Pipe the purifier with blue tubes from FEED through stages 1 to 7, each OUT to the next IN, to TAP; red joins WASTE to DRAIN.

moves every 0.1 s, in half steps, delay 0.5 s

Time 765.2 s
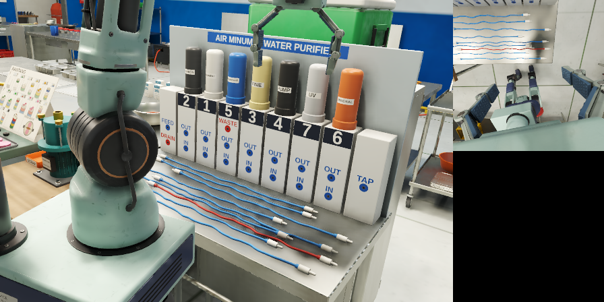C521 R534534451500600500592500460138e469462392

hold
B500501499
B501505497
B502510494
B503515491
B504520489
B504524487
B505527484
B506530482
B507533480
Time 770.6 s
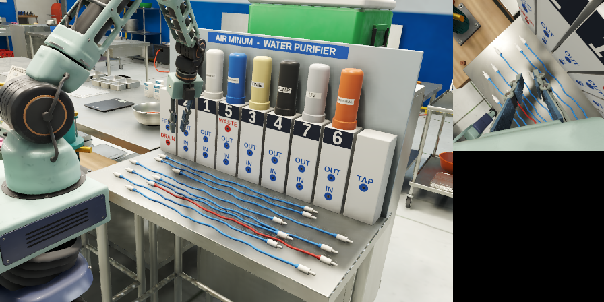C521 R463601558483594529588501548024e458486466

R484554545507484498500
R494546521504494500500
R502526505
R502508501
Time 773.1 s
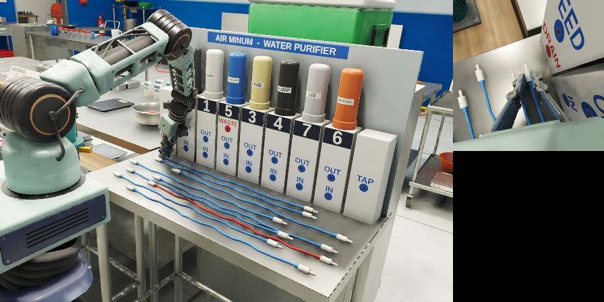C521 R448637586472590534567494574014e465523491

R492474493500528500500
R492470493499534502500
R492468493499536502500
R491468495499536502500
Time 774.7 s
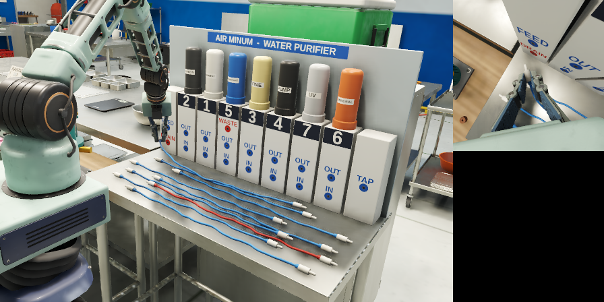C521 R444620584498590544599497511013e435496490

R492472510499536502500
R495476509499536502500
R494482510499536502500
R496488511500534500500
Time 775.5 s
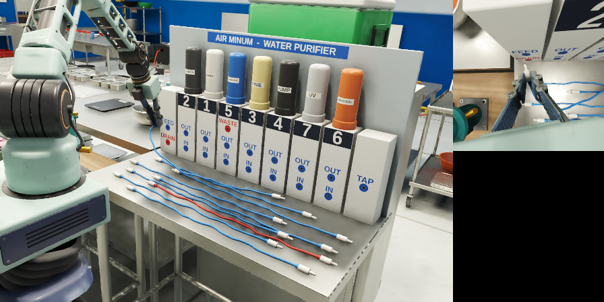C521 R440606588519591538589500455013e406494491

R509522510
hold
hold
R498500499
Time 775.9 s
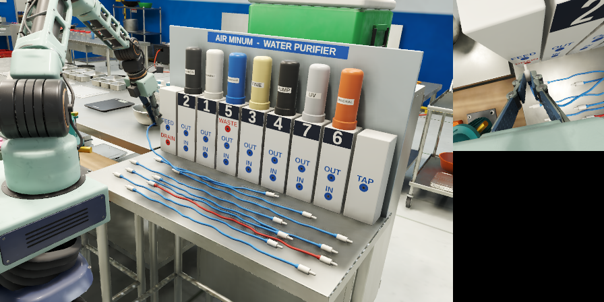C521 R440606591525591534580500440013e400500494

hold
hold
hold
R502504501496502505500
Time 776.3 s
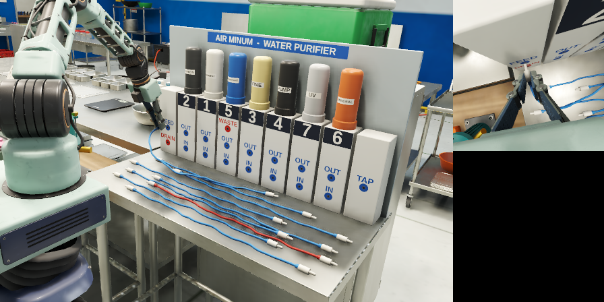C521 R442611594526591533579500439013e402503497

R503506503491502507500
R504508506490502509500
R502508505491500507500
R504506506494500504500
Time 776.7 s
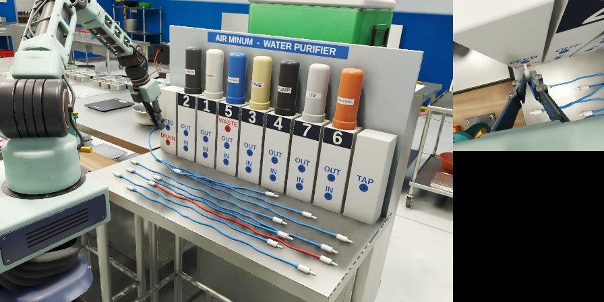C521 R442611594526591533579500439013e402503497

R502506505
R502504505
R505502504
R507500505
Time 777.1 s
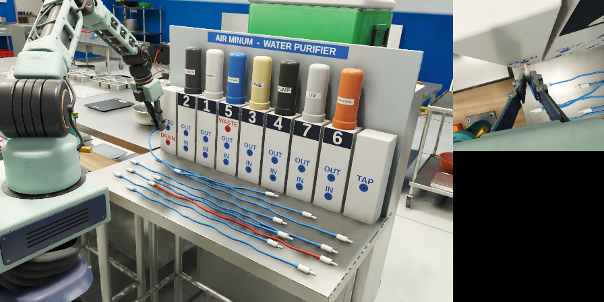C521 R442612594522594528578500438013e405506499

R506498507
R506498507503500499500
R508500507
R509498510
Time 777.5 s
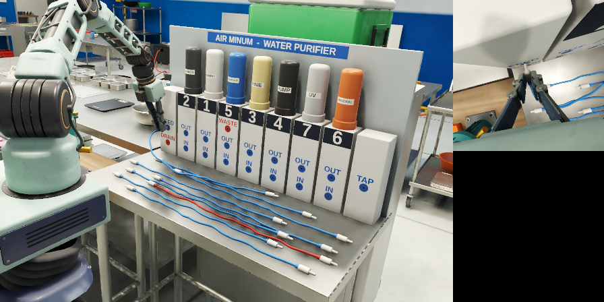C521 R443613595520594526579500438013e407509501

R512498513
hold
hold
hold
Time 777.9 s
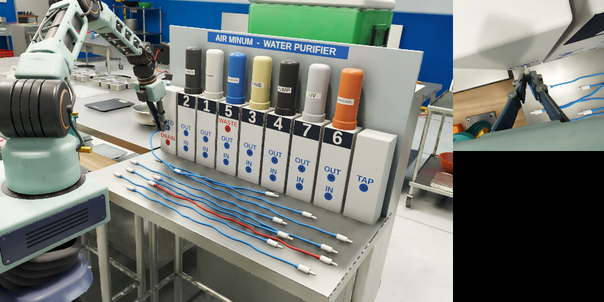C521 R444613596520594526579500438013e408509501

hold
R515498512503502497500
R519496516506502496500
R526496521
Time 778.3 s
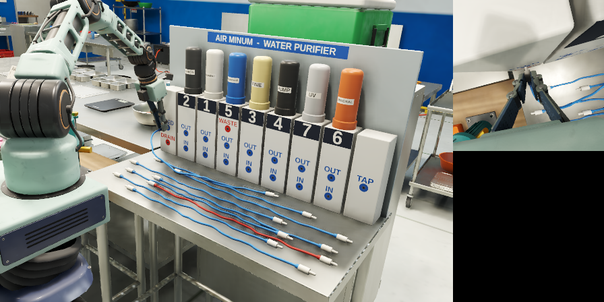C521 R444613597520595526579500438013e409510502

R531494525508500495500
R536492529509502493500
R541492533512502492500
R541490533
R537490527
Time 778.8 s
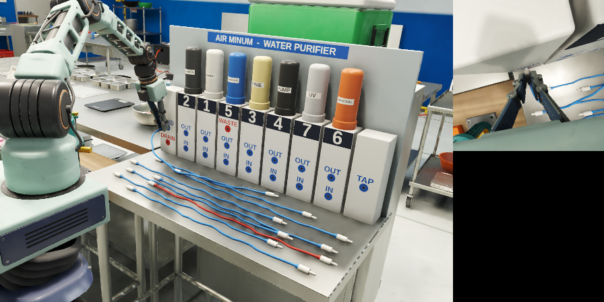C521 R444613597521594526578500438013e409511502

R523492518507502494500
R513494510501502496500
R505496504501500498500
R497498497498500499500
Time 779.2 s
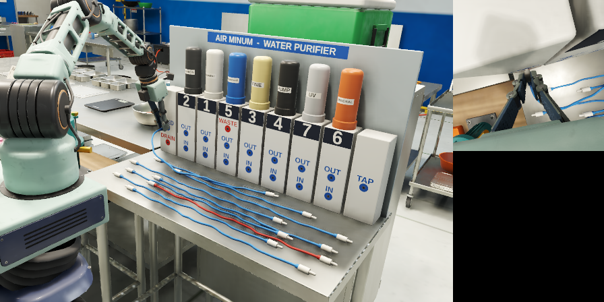C521 R445614598521594527578500438014e409512503

R498498495
R498498495
hold
hold
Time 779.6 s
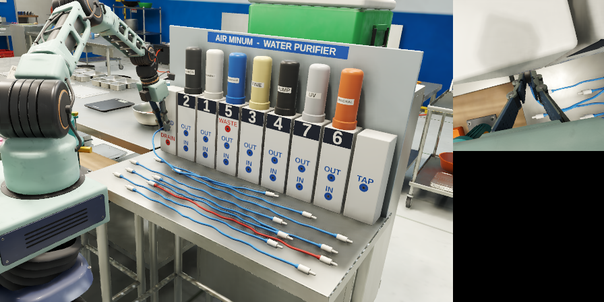C521 R446614599520594527579501438013e410512503

R499498497498500499513
R500494500
R497472497
R494452487500502500497
R495442470502506501500
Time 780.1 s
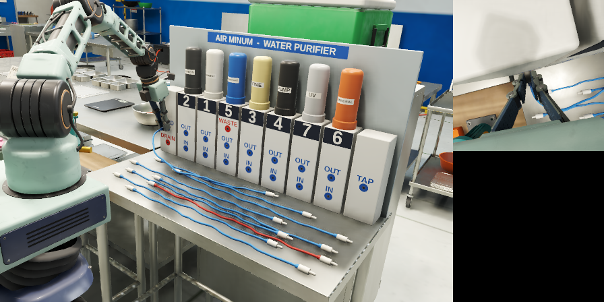C521 R446614599521594527579500438013e409511502

R500448451500510500500
R509468428501520498500
R521484407501528496500
R533496399501532496500
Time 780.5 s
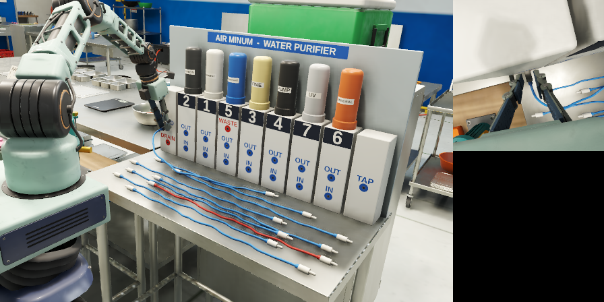C521 R445611598521594526579499438026e409511502

R550500406501532496500e474466466
R566504418501532496500
R577506429501532496500
R583508436500532496500
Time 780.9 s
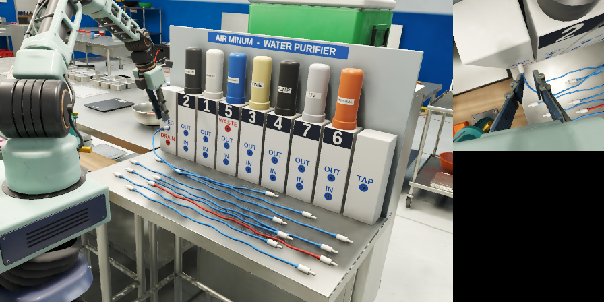C521 R446601588524594525573500432023e405498494

R586508439500532496500
R585506441502530494500
R589506438502530494500
R586506439501530496500
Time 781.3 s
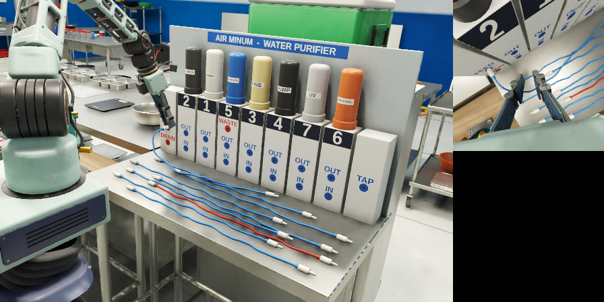C521 R454600570531593522558500418023e400490486

R588508440501532496500
R588506440502530494500
R586506439502530494500
R586506439502530494500
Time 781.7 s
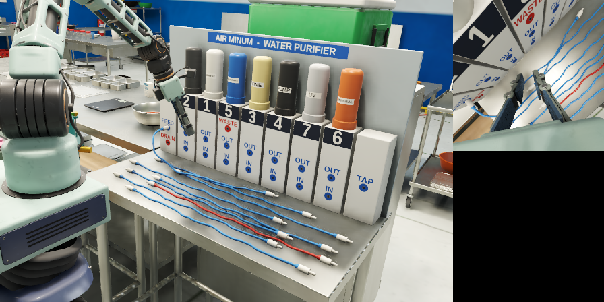C521 R472602556538591515537500407023e403489486

R588508440501532496500
R589512442503532497500
R589520447504532495500
R586538461502532494500
